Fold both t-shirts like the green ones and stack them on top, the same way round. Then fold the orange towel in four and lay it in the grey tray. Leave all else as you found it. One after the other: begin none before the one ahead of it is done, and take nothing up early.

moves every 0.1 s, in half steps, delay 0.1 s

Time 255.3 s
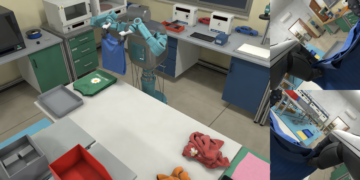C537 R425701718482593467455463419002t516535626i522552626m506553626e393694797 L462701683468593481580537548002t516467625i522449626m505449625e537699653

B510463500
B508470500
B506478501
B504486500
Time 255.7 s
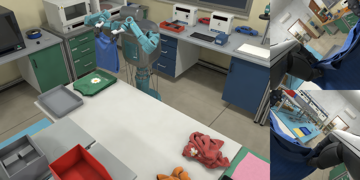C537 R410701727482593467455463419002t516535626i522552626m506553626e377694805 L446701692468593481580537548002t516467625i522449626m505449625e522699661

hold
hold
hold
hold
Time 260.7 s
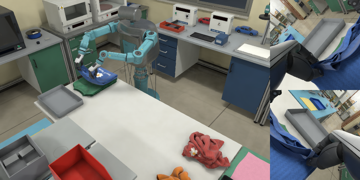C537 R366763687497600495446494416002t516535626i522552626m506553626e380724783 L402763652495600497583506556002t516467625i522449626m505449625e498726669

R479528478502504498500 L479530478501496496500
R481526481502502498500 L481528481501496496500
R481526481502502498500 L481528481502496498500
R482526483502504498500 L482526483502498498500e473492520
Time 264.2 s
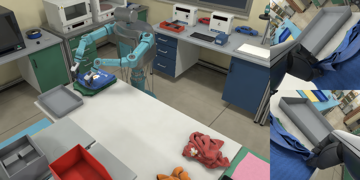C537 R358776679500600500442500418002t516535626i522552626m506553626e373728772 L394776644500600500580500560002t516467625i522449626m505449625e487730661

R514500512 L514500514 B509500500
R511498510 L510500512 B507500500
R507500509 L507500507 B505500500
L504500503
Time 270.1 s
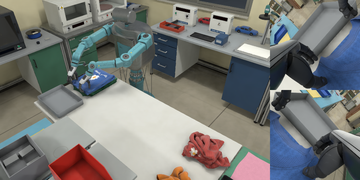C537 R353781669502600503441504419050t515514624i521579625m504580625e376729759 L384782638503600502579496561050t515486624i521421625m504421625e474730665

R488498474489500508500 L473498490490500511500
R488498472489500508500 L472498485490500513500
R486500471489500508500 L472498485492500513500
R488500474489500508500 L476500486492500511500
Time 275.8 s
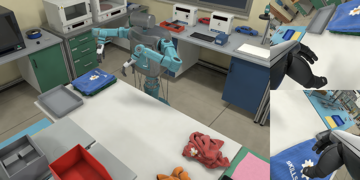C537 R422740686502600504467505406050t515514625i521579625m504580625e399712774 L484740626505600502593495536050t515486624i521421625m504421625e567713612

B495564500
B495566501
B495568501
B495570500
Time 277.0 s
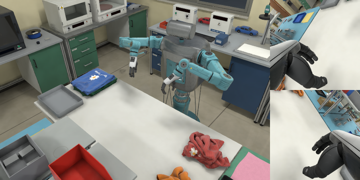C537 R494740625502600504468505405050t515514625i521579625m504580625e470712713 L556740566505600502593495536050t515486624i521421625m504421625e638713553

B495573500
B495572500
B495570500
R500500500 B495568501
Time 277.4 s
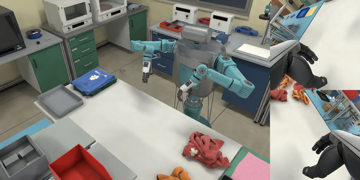C537 R519740604502600504468505405050t515514625i521579625m504580625e495712693 L580740545505600502593495536050t515486624i521421625m504421625e663713532

B495567501
B496565500
B496562500
B496560500
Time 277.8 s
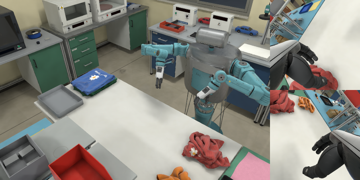C537 R542740585502600504468505405050t515514625i521579625m504580625e518712673 L603740526505600502593495536050t515486624i521421625m504421625e686713513

B496557500
B496554500
B496551501
B497548501
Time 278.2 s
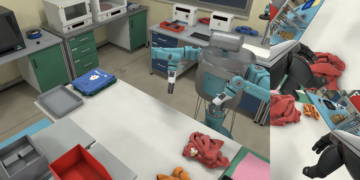C537 R561740570502600504468505405050t515514625i521579625m504580625e537712657 L622740510505600502593495536050t515486624i521421625m504421625e706713497

B497544500
B497541500
B497537500
B498533500
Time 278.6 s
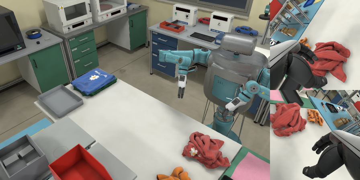C537 R576740557502600504468505405050t515514625i521579625m504580625e553712644 L637740498505600502593495536050t515486624i521421625m504421625e722713484

B498528500
B498524500
B499520500
B499516500
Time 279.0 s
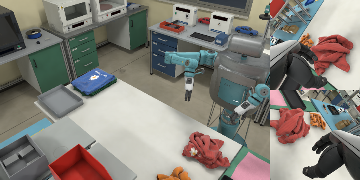C537 R585740550502600504468505405050t515514625i521579625m504580625e563712636 L646740491505600502593495536050t515486624i521421625m504421625e732713476

B499512500
B499507500
hold
hold
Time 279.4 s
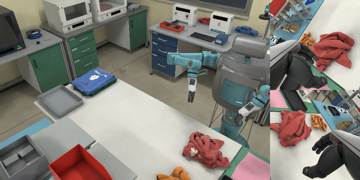C537 R589740547502600505468505405050t515514625i521579625m504580625e567712632 L650740488505600502593495536050t515486624i521421625m504421625e736713472

hold
hold
hold
R508518487498502502500t500505500i500495500m500495500 L495518503500508500500t500495500i500504500m500505500
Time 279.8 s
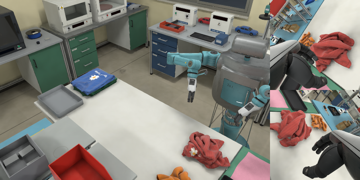C537 R588740547502600504468505405050t515514625i521579625m504580625e567712632 L650740488505600502593495536050t515486624i521421625m504421625e736713472

R517536472496504501500 L489536508500514502500
R525552459496506501500 L484550510500520502500t500495500i500504500m500505500
R530558452495508503500t500503499i500499500m500499500 L482558511500524502500m500501500
R533564448493510503500t500512498i500493499m500497499 L480566513499526504500t500488498i500508499m500504499
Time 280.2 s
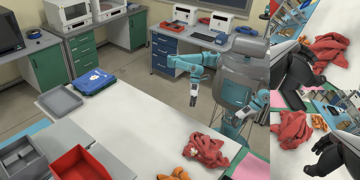C537 R592748540501600502465502406041t516519625i521575625m504575625e567715628 L647748489504600501597496525041t516481624i521425625m504426625e736717472

R533568447493510503500t500502500i500499500m500499500 L480570513499528504500t500499500i500500501m500501500
R535570445493510503500t500510498i500493499m500496499 L480570513499528504500t500490498i500506499m500504499
R535570445493510505500t500495501i500502501m500500501 L479570515499528504500t500505501i500498501m500499501
R533568448491510505500e521538445 L482566513499528504500m500499500
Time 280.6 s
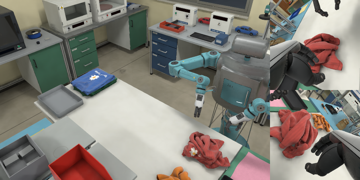C537 R599763529499600498458497409030t516526623i521570625m504572624e569723615 L643763492502600500600498505030t516474623i521429625m504428625e735724473

R530562452491508503500 L482562511500526502500
R527554460493506503500 L484554512500522502500
R521544467495506503500i500501500 L486542510502518502500
R511524482 L493524505
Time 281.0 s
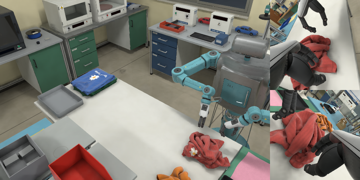C537 R605775519496600493453492412037t515521624i521573626m504573625e574731604 L639775495501600500599499487037t515479624i521427626m504427625e733731474

R505508495
hold
hold
R504514499502508498500t500503500i500496500m500497500 L495514503500510500500e494498499
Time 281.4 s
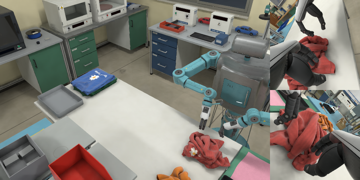C537 R606777517495600492452491413038t515521624i521573626m504573625e576733601 L638777495500600500599500485037t515480624i521427626m504427625e732733474

R508528499503516496500t500504499i500497499m500499499 L489530508498520500500
R510542500505522495500t501514497i500491498m500495499 L484540510500526502500
R508548499507526495500t500502500i500498500m500499500 L486546510500528502500
R505550497507520497500t500510498i500493499m500496499e519522481 L491550507500524500500
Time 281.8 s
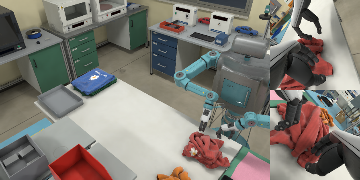C537 R608784517498600496441495419025t516528623i521567624m504570625e578737598 L636784497500600500595500470037t515480624i521427626m504427625e730734475

R503550496505512497500t499495502i500503501m500500501e514518488 L491550505500516500500
R499544496503508496500t499496501 L493546503500508500500
R496536497503506496500i500504501 L496538499500504500500
R498520498 L500522498
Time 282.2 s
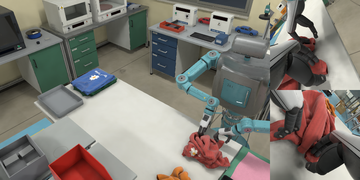C537 R608794516500600499434499425028t515526624i521569625m504570625e582741595 L634794498500600500592500460037t515480624i521427626m504427625e726739476

hold
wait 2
Rm500499500 Li501499500
R500502500 L500502500m500500501
R500504500
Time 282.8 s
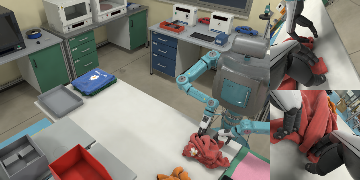C537 R608796516500600500433500426029t515525624i521569625m504569625e582743595 L634796497500600500592500460038t515480624i521427626m504427625e726740477

hold
L500504502i500499499
R500504500
Rm499500499 L500502500m499499500
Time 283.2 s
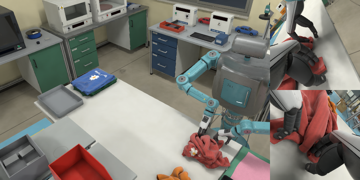C537 R608796516500600500433500426029t515525624i521569625m504569625e582743595 L634796498499600500592500460038t515480625i522427625m504427626e726740477

R500504500
hold
Rm500501500 Li499500501m500499500
Rm500501501
hold
Rt500505500i500495500m500497501 Lt500495500i500504500m500505500
Rm501496501 Li500505500
Rt500505500i500495500m501496500 Lt500495500i501505500m500505500
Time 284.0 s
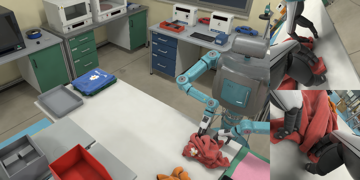C537 R608796516500600499433500426028t515525624i521568625m504569625e582743595 L634796498500600500592500460037t515479625i521427625m504427625e726740477

Rt500504500i500495500m500495500 Lt500495500i500505500m500505500
Rt500504500i500495500m500495500 Lt500496500i500505500m500505500
Rt500504500i500495500 L500504500t500496500i500505500m500505500
Rt500504500i500494500m500496500 Lt500495500i500505500m500505500
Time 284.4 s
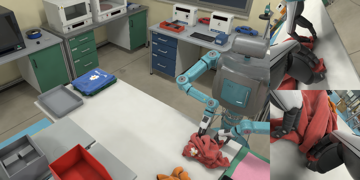C537 R608796516500600499433500426016t515531624i521562626m504563625e582743595 L634796498500600500592500460024t516473625i521433625m504434625e726740477

Rt500504500i500494500m500496500 Li500505500m500505500
Rt500504500i500494500m500496500 Lt499496500i500505500m500505500
R500504500t500504500i500494500m500496501 Lt499495500i500506500m500505500
R500506500t500505500i500494499m500496500 Lt500495500i500506500m500505500
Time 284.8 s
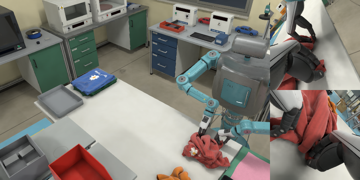C537 R608796516500600499433500426006t515536624i521555626m504558625e582743595 L634796498499600500592501460014t516468625i521439626m504440625e726740477

Rt500505500i500493499m500496500 Lt500495500i500506500m500505500
R500506502t500505500i500494498m500495500 Lt500495500i500506500m500505500
Rt500507500 Lt500495500i500506500m500506500
Rt500505499i500498499m500496500 Lt500494500i500507499m500506500
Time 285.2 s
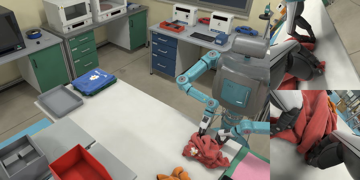C537 R608796516500600499433500426000t515538625i521551626m504553625e582743595 L634796498499600500592501460003t515463625i521445626m504446626e726740477

Rt501503499i500499500m500495500 Lt500492499i500508498m500506499
Rt501503498m500495500 Lt501490497i500508497m501504498
Rt502517494i499492497m500497498 Lt502477492i498515494m501508496
Rt503529489i498485493m501495496 Lt503466485i497522490m501511494
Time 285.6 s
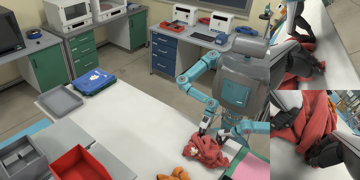C537 R608796516500600499433500426000t515537626i522551626m504549626e582743595 L634796498499600500592500460000t515464626i522448626m503449626e726740477

Rt504537483i497479489m501492494 Lt504463482i497524488m501513493
Lm502512493
R500506500i497479489
L500504500
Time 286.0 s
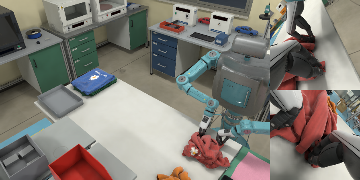C537 R608796516500600499433500426000t515541625i522551626m505550625e582743595 L634796498500600500592500460000t515463626i522449626m504450626e726740477

hold
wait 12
R497492506500498502500 L502492500500498502500
R494474511497496504500 L502478500501496504500
R492458513493494505500 L500464500503494507500
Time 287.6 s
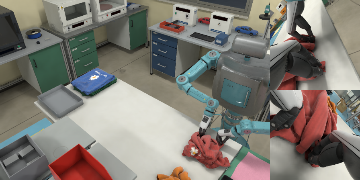C537 R608796517500600500434500425000t515543625i522551626m505550624e582743596 L634796498499600500592501460000t516463626i522449626m506450626e726740477

R490450515493494507500t505526486i498483491 L500458500503494507500
R487446518493492507500 L500454500503492509500
R487444520493492507500e476468526 L500452500503492509500
R484442524493492507500i498483491 L500448502505490509500
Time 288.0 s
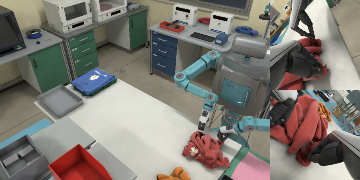C537 R606786520496600494438493422000t513549623i521547624m505550624e578739600 L634787498494600501593506465000t516463626i522449626m506450626e730738476

R482440525493490507500 L502446502505490509500
R479438527491488505500t504515493i499489495m500494497 L500442500502490511500
R477438529489488504500t503512494i499491496m499496498 L500440502502490511500
R473436530489488504500t502507496i499495498m499498499 L498440502502488511500
